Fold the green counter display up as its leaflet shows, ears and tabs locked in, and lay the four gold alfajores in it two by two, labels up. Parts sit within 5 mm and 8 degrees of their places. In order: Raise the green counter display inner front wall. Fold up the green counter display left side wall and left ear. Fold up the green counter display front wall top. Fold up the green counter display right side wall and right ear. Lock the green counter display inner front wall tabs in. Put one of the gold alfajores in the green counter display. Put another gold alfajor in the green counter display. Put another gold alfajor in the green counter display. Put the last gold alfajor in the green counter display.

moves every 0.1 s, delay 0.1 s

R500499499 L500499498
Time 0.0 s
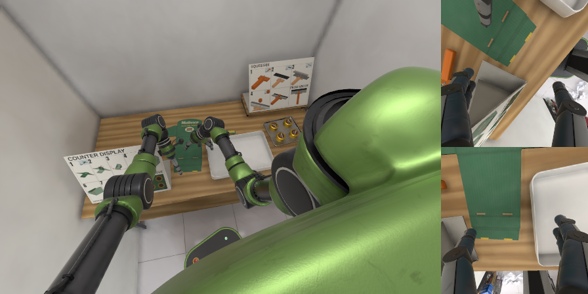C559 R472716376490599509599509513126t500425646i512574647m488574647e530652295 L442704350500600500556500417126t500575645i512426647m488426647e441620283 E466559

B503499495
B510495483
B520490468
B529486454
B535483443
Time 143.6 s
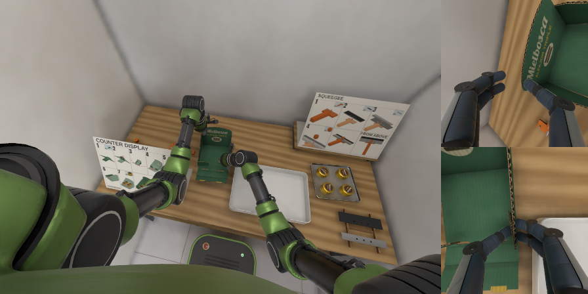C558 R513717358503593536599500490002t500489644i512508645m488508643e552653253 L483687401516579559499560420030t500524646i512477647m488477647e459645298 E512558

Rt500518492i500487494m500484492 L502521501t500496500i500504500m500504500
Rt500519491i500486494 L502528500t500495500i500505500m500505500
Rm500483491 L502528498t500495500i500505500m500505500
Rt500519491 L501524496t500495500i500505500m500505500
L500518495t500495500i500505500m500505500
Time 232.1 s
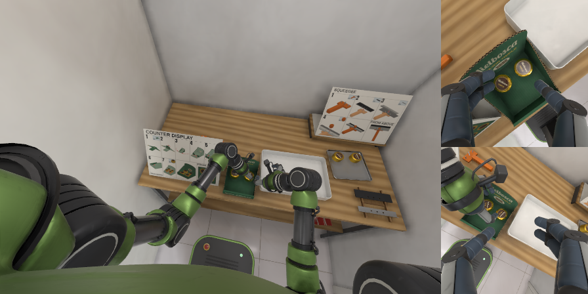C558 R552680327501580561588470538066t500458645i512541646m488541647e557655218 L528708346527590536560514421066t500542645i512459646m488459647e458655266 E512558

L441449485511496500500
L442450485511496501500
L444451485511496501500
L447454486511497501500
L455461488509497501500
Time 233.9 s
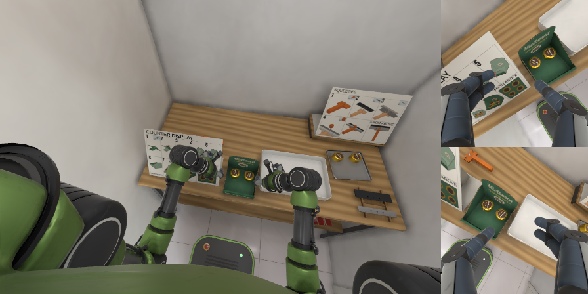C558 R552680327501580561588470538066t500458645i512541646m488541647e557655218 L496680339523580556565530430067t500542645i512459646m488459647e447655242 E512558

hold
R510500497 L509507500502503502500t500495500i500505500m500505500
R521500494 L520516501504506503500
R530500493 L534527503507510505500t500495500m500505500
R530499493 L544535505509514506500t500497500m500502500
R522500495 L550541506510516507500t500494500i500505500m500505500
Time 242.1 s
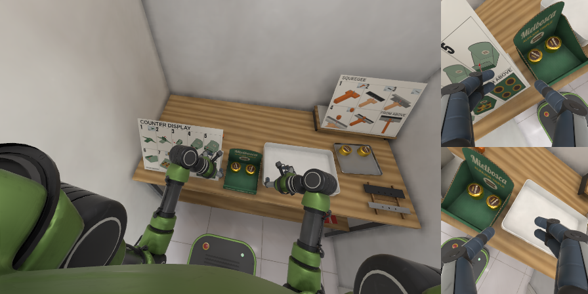C558 R563680325501580561588470538066t500458645i512541646m488541647e555655218 L495680339522580556565531430067t500542645i512459647m488459647e447655241 E512558

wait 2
B501495500
B503487501
B504480501
B506473501
B507466501
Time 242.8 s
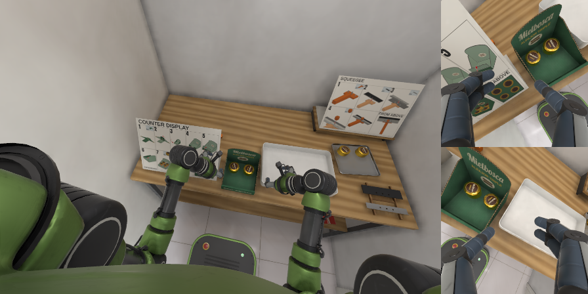C558 R564680325502580561588470538066t500458645i512541646m488541647e558655218 L496680339523580556565530430067t500542645i512459647m488459647e450655241 E512558

B509460502
B510455502
B511450502
B512446503
B513442503
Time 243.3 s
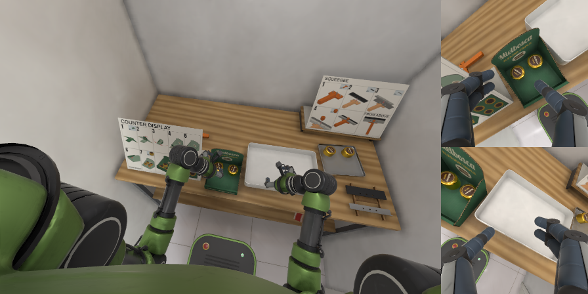C558 R563680325501580561588470538066t500458645i512541646m488541647e556655218 L496680339523580556565531430067t500542645i512459647m488459647e447655241 E512558

B514438503
B515435503
B515433503
B515432503
B515431503
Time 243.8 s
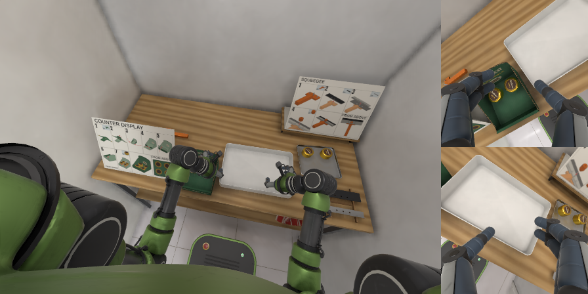C558 R563680325501580561588470538066t500458645i512541646m488541647e559655218 L495680339522580556565531430067t500542645i512459647m488459647e451655241 E512558

B515431503
B515432503
B515434503
B514436502
B513439502
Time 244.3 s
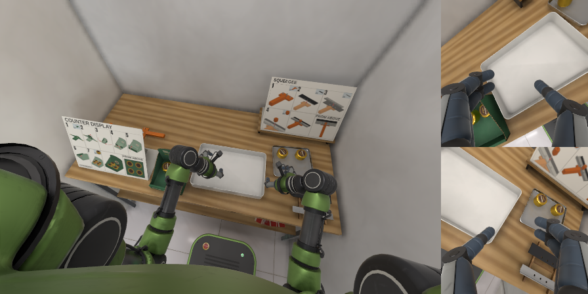C558 R563680325501580561588470538066t500458645i512541646m488541647e558655218 L495680339522580556565531430067t500542645i512459647m488459647e450655241 E512558

B513443503
B512447503
B511452502
B509458502
B508464501
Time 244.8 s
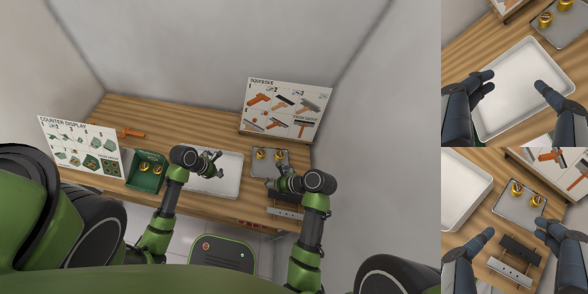C558 R563680325501580561588470538066t500458645i512541646m488541647e556655218 L495680339522580556565531430067t500542645i512459647m488459647e448655241 E512558

B507470501
B505476501
B504483501
B502490501
hold
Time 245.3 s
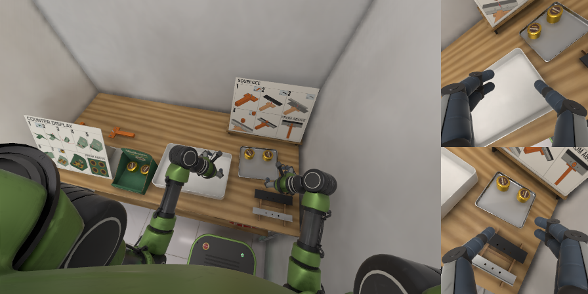C558 R562680325501580561588470538066t500458645i512541646m488541647e554655218 L495680339522580556565531431067t500542645i512459647m488459647e446655241 E512558

hold
R498500509499507502500
R501503521497514505500
R504506538494525508500
R506508549492532510500
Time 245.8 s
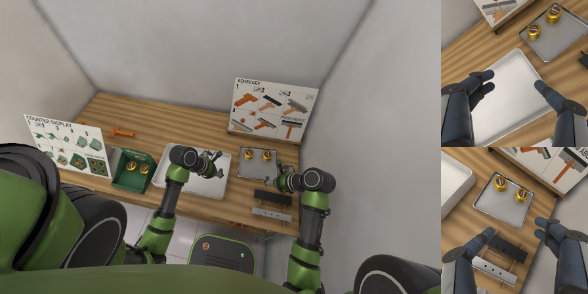C558 R564681329504581559592474530066t500458645i512541646m488541647e557656223 L496680339523580556565531430067t500542645i512459647m488459647e447655242 E512558

R506509558491538512500
R505509562491541513500
R505509564491542513500
R505510564491542514500
R505514564491542514500
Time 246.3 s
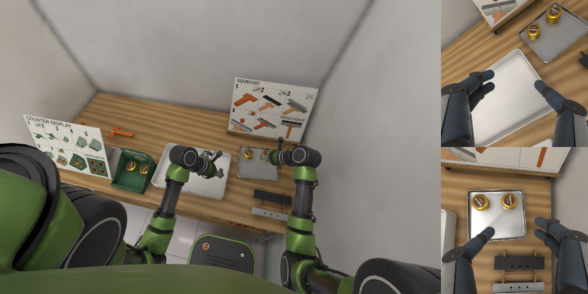C558 R566685350517589542598489484066t500458645i512541646m488541647e560656241 L495680339522580556565531430067t500542645i512459647m488459647e446655241 E512558

R506522561492541513500
R505535547494532510500
R504546531496521506500
R502546514498511503500
R501538505
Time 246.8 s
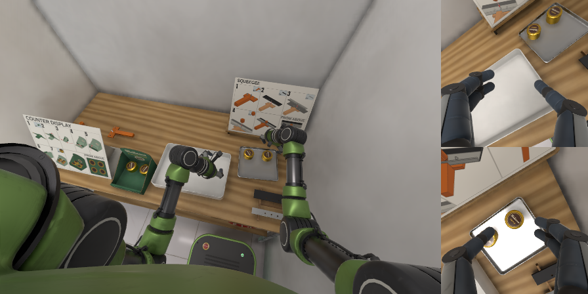C558 R568696372518596522579499439066t500458645i512541646m488541647e562650263 L495680339522580556565531430067t500542645i512459647m488459647e447655240 E512558

R500524500
hold
hold
hold
hold
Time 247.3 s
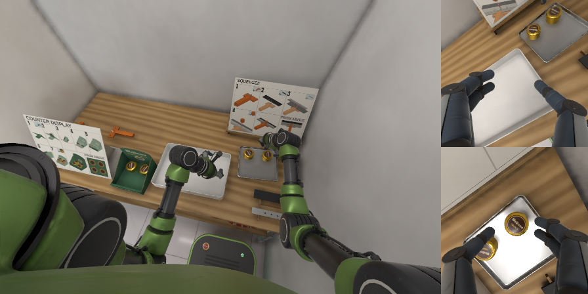C558 R568707374518596521576500435066t500458645i512541646m488541647e562650265 L495680339522580556565531430067t500542645i512459647m488459647e447655241 E512558

hold
hold
hold
R502499500
hold
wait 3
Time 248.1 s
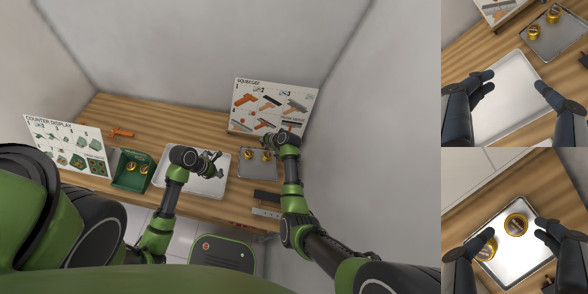C558 R569707374518596521576500435066t500458645i512541646m488541647e562650265 L495680339522580556565531430067t500542645i512459647m488459647e447655241 E512558

R500510498
R500521498
R500528498
R500529498t500504500i500496500m500496500
R500527498t500505500i500495500m500495500
R500523498t500505500i500495500
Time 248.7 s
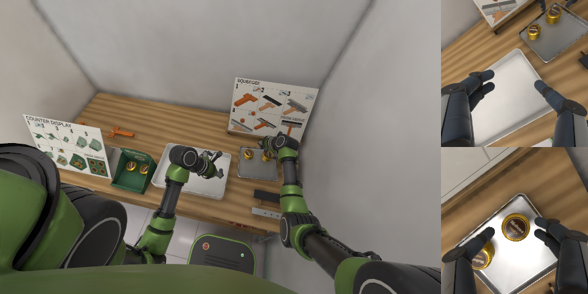C558 R569714374518596521576500435065t500458645i512541646m488541647e563650266 L495680339522580556565531430067t500542645i512459647m488459647e447655241 E512558

R500515499501500500500t500505500i500495500m500495500
Rt500505500i500495500m500495500
R500502499t500500501i500495500m500499500
Rt500501500i500499500m500498500
Rt500505499i500497500m500496499
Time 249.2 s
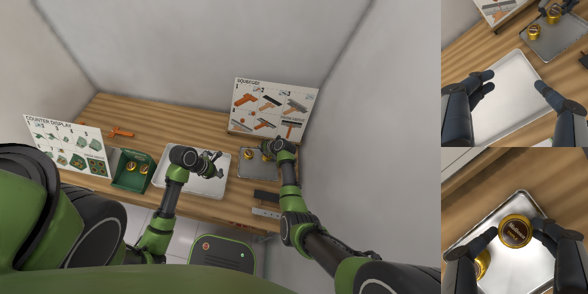C558 R569721374518596521576500435055t500463646i512534647m488536647e563649266 L495680339522580556565531430067t500542645i512459647m488459647e447655241 E512558

Rt500510498i500496499m500493499
R500500499t500510498i500495499
R500498499t500510498i500493499m500492499
R500487499
R500474499
R500458499
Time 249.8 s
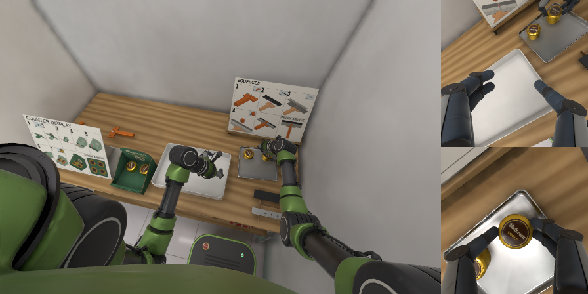C558 R569719373518596521576500435052t500466645i512534646m488535647e563650266 L495680339522580556565531430067t500542645i512459647m488459647e447655241 E512558

R499446498 L501500500500499500500
R498436496500498499500 L508501505498493499500
R496432490501493498500 L517502513496486497500
R490440473504482494500 L529504523494476495500
R484453456506471490500 L539506530492469493500
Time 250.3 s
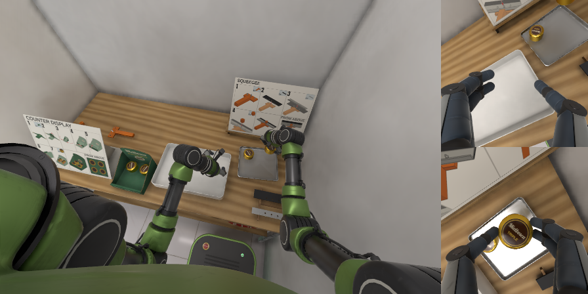C558 R568696372518596523579500439051t500466645i512534646m488535647e562651263 L499680342518581556572528436067t500542645i512459647m488459647e447656243 E512558

R479468443508462487500 L546507535490463492500
R477478437510458486500 L550507537490460491500
R477485434510456486500 L553508539489458490500
R476488434510455486500 L553508540489458490500
R477489436509456487500 L554508540489458490500
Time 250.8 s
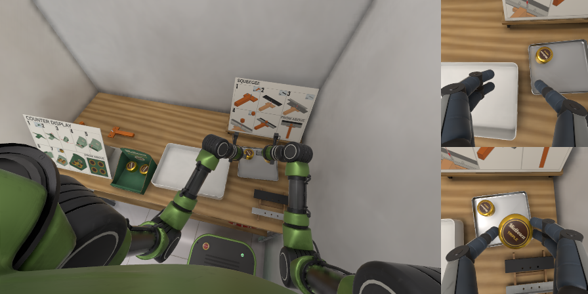C558 R560684349517588545598488487051t500466645i512534646m488535647e560656242 L517684357498588548597512481067t500542645i512459647m488459647e455656261 E512558

R478490440509459487500 L553508541490458490500
R481491450507465489500 L552513540490458491500
R485493461505473492500 L548521539491460491500
R491496476503483495500 L537535530493469493500
R495498488 L524545519496480495500
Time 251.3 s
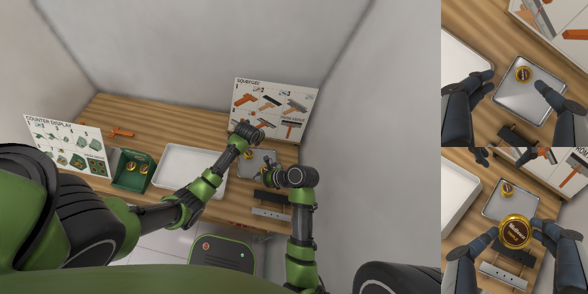C558 R552680329503580560589471534051t500466645i512534646m488535647e557656220 L538691373487595528592502538067t500543645i512459647m488459647e473649282 E512558

L511545509498490497500
L503537503
L499524500
hold
hold
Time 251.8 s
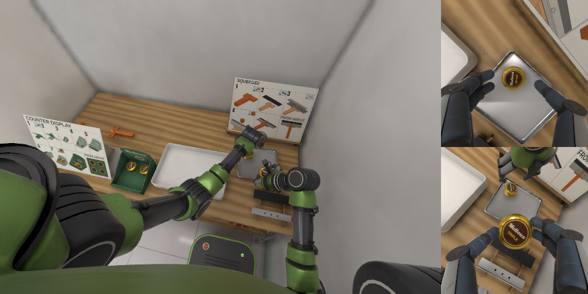C558 R551679327502580561587469538051t500466645i512534646m488535647e557655217 L542706377486596524587500550067t500543645i512459647m488459647e479645288 E512558

hold
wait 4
R499500499 L500499499
hold
hold
L500510499
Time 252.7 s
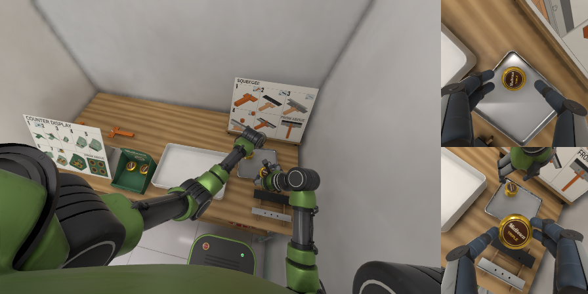C558 R551680327502580560587470538051t500466645i512534646m488535647e557655217 L542707377487596524587500550067t500543645i512459647m488459647e479645288 E512558

R499499499 L499521498
L499529497
L499530497t500496500i500504500m500504500
L499528498t500495500i500505500m500505500
R499499499 L499523499t500495500i500505500m500505500
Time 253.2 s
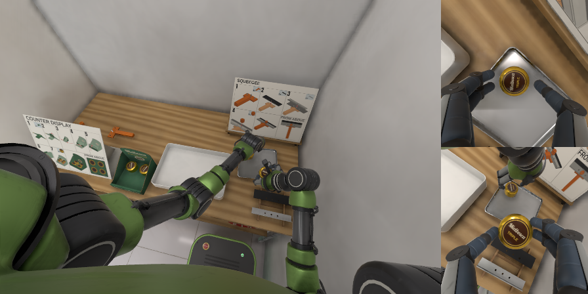C558 R551680327502580560587470538051t500466645i512534646m488535647e557655217 L542716376486596524587500550064t500541645i512460647m488460647e480644289 E512558

L499515499t500495500i500505500m500505500
Lt500499500i500505500m500505500
Lt500501500i500505500m500505500
Li500501500m500499500
Lt500495500i500501500m500501500
Lt500491499i500503500m500503500
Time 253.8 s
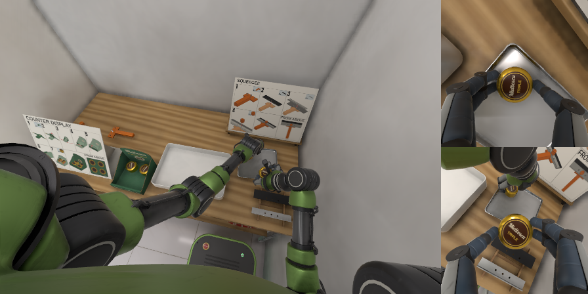C558 R551680327502580560587470538051t500466645i512534646m488535647e557655218 L542721376487596524587500550056t500539645i512466647m488465647e481643290 E512558

Lt500489498i500506499m500507499
L500498499i500507499m500508499
L499488499i500508499m500509499
L499475499t500492499
L499459500
L499447499
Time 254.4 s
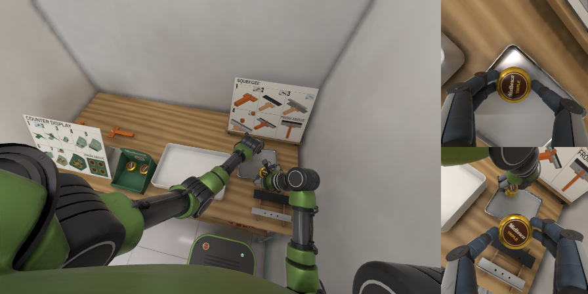C558 R551680327502580560587470538051t500466645i512534646m488535647e557655217 L542717376487596524587500549051t500535645i512467647m488466647e480644289 E512558

L497438497500502500500
L493434494501505501500
L480440483504516504500
L465452472508527506500
L453467462510536508500
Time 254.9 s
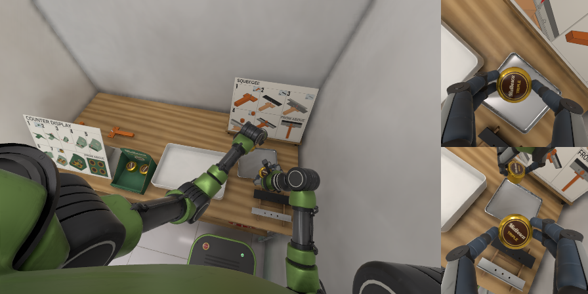C558 R551680327502580560587470538051t500466645i512534646m488535647e557655217 L540695374487596526590500544051t500535645i512467647m488466647e476647285 E512558

L446478458511541509500
L444485456512544510500
L444489456512545510500
L445490456512545509500
L445490456512544509500
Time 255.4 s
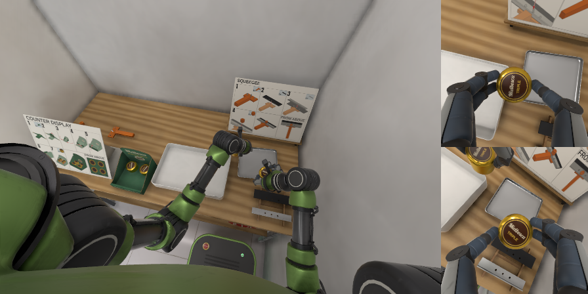C558 R551680327502580560587470538051t500466645i512534646m488535647e557655218 L520684359497589546599509490051t500535645i512467647m488466647e458655265 E512558

L447490457511543509500
L451491460511540509500
L459492466509534507500
L469494474507526505500
L481497484504516503500
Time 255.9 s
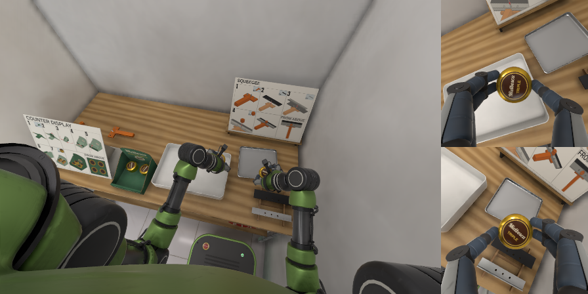C558 R551680327502580561587470538051t500466645i512534646m488535647e558655218 L498680342519580557573527437051t500535645i512467647m488466647e447656242 E512558

L491499492
hold
hold
L499499498500500501500
hold
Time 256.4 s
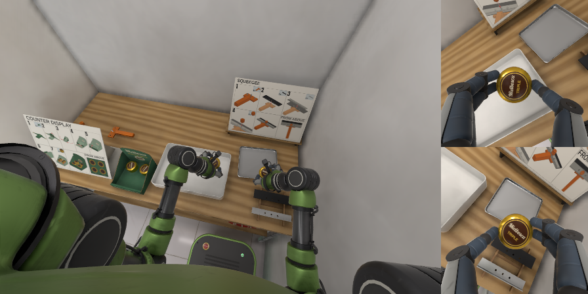C558 R551680327502580560587470538051t500466645i512534646m488535647e557655218 L495680339523579556565530431051t500535645i512467647m488466647e447655240 E512558

hold
L500500499
B500501500
B499506500
B497513499
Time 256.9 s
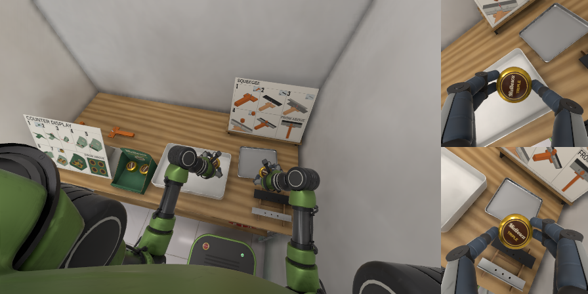C558 R551680327502580560587470538051t500466645i512534646m488535647e557655218 L494680339523579556565531431051t500535645i512467647m488466647e447655241 E512558

B495521499
B494528498
B492535498
B491541498
B490546498
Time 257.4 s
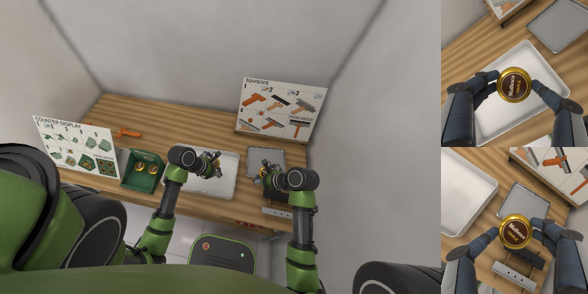C558 R550680327502580560587470538051t500466645i512534646m488535647e557655218 L494680339523579556565531431051t500535645i512467647m488466647e446655240 E512558

B489551497
B487556496
B486560496
B486563497
B486566497
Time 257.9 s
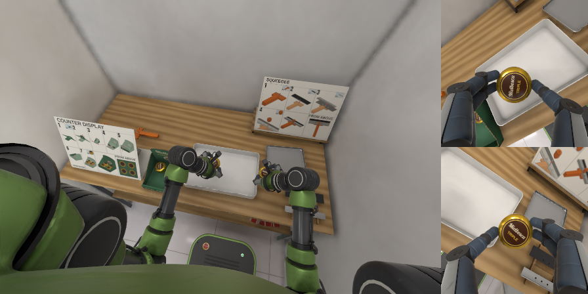C558 R551680327501580560587470538051t500466645i512534646m488535647e560655218 L494680339523579556565531431051t500535645i512467647m488466647e449655241 E512558

B485568496
B485569496
B485569496
B485568496
B485566496
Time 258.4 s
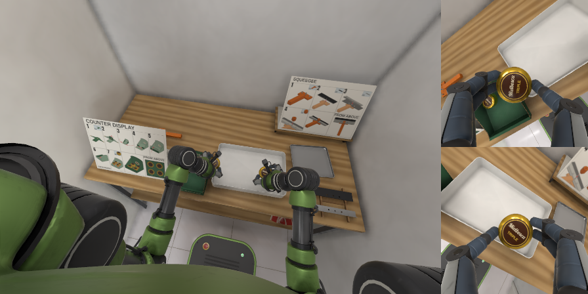C558 R551680327502580560587469538051t500466645i512534646m488535647e558655218 L495680339523579556565530431051t500535645i512467647m488466647e447655241 E512558

B486565497
B487562497
B487559496
B488555497
B489550497
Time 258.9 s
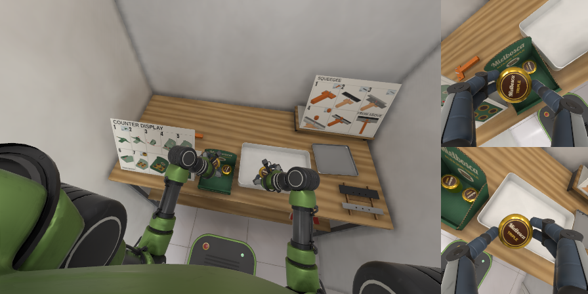C558 R551680327502580560587469538051t500466645i512534646m488535647e561655218 L495680339523579556565530431051t500535645i512467647m488466647e450655241 E512558

B490544497
B491538498
Rt500508500i500493499m500492499 B493532499
B494526499
B496519499
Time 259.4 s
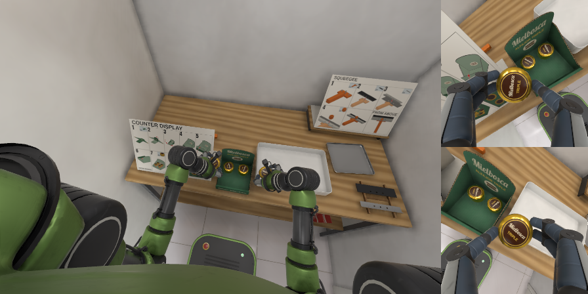C558 R552680327502580560587469538051t500466645i512533646m488535647e560655218 L495680339523579556565530431051t500535645i512467647m488466647e449655241 E512558

B498511499
hold
hold
hold
hold
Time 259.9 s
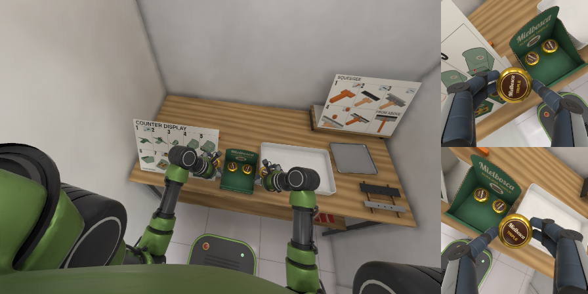C558 R551680327502580560587470538051t500465646i512533646m488535647e557655218 L495680339523579556565531431051t500535645i512467647m488466647e447655241 E512558

hold
hold
hold
hold
hold
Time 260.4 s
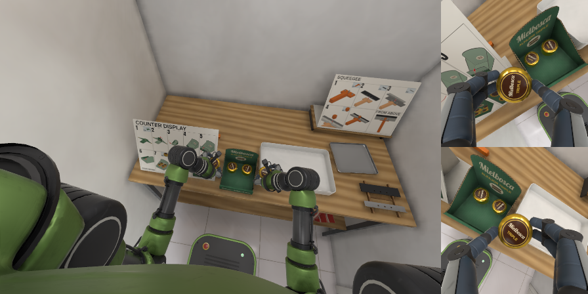C558 R551680327502580560587469538051t500465646i512533646m488535647e558655218 L495680339523579556565530431051t500535645i512467647m488466647e447655241 E512558

R491504501497500501500
R479509505494499502500
R464516509489498504500
R452522513485498505500
R444526515482498507500
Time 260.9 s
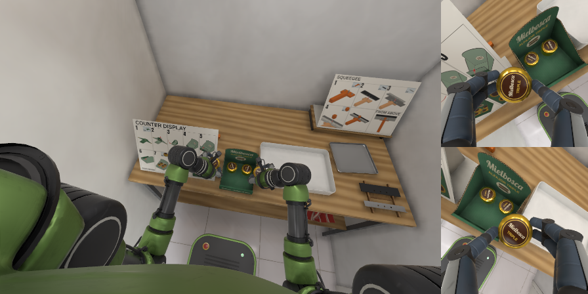C558 R543683329499584554588475541051t500465646i512533646m488535647e558656222 L495680339523579556565531431051t500535645i512467647m488466647e447655241 E512558

R440528516481497507500
R440530515482497507500
R444532514483497507500
R456538510486498506500
R470543507491499504500
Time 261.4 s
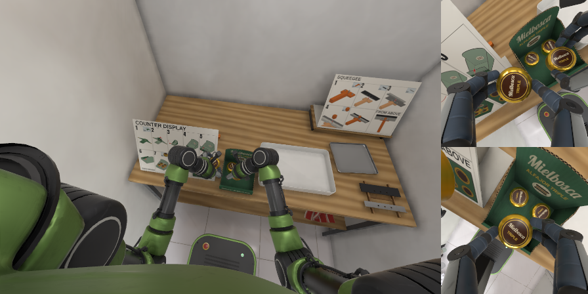C558 R518698336489595528588496548051t500465646i512533646m488535647e556655244 L495680339523579556565531431051t500535645i512467647m488466647e447655240 E512558

R484545503495499503500
R493544500
R498539499
R500532499
R501525499
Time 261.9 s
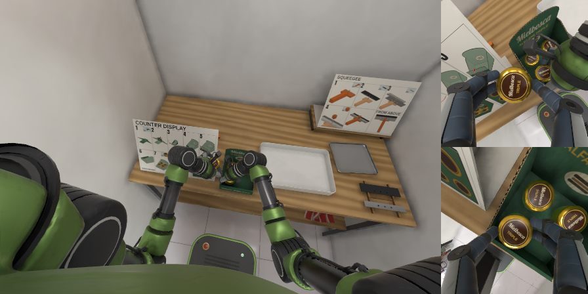C558 R514715336486596524587500549051t500465646i512533646m488535647e555655247 L495680339523579556565531431051t500535645i512467647m488466647e447655240 E512558

R501518499
R500511499
R500505499t500507498i500495499m500494499
Rt500502500i500498500m500498500
Rt500499500i500501500m500501500
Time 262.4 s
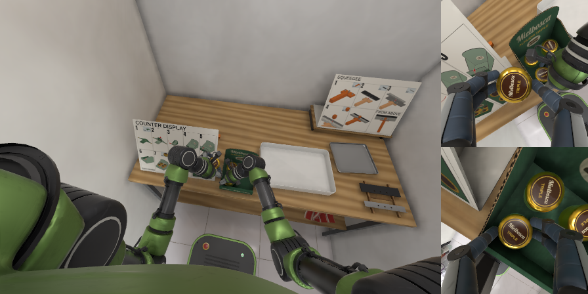C558 R514721337486596524587500549052t500465646i512533646m488535647e555655248 L495680339523579556565531431051t500535645i512467647m488466647e447655240 E512558

Rt500498500i500502500m500502500
Rt500497500i500503500m500503500
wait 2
Rm500499500
Rm500499500
hold
R500498499
R500488499
R500477499
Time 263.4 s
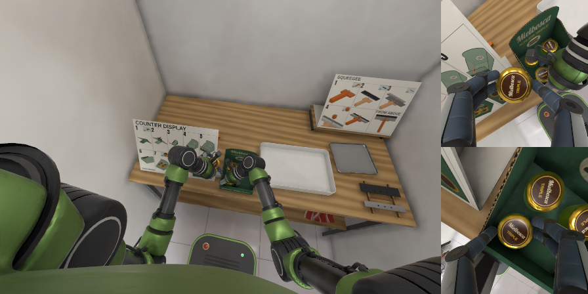C558 R514720336486596524587500549058t500462646i512536647m488537647e555655248 L495680339523579556565531431051t500535645i512467647m488466647e447655240 E512558

R500466499
R502459499t500498500i500503500m500502500
R508452497502501499500
R518449493504501498500t500496500i500504500m500504500 L502500499
R534454487508501497500i500503500 L511504497497500500500
